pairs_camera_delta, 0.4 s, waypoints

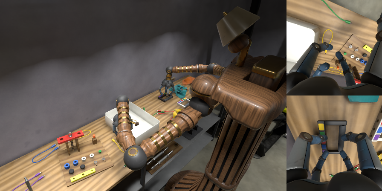R 251 -19 2096, -6 84 54, 0 54 -84, 67, tips 0 -44 179, 44 0 179, 0 43 179, -44 0 179. L -144 272 1357, -5 84 54, 30 53 -79, 162, tips 0 147 155, 20 0 178, 0 -34 132, -20 0 179. Base. Camera 1170, 5 -84 -54

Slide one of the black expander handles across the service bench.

R: position x=-29 y=-21 z=+24 rotation rx=+0.2 ry=-0.5 rz=-0.6 grip=-1 thumb thumb_x=+0 thumb_y=+1 thumb_z=+0 index index_x=-2 index_y=+0 index_z=+0 middle middle_x=+0 middle_y=+0 middle_z=+0 ring ring_x=+0 ring_y=+0 ring_z=+0 | L: position x=-1 y=+1 z=+1 rotation rx=+0.0 ry=+0.0 rz=-0.1 thumb thumb_x=+0 thumb_y=+1 thumb_z=-1 index index_x=+0 index_y=+0 index_z=+0 middle middle_x=+0 middle_y=+0 middle_z=+0 ring ring_x=+0 ring_y=+0 ring_z=+0 | base forward=+0 left=+0 turn_left=+0.0
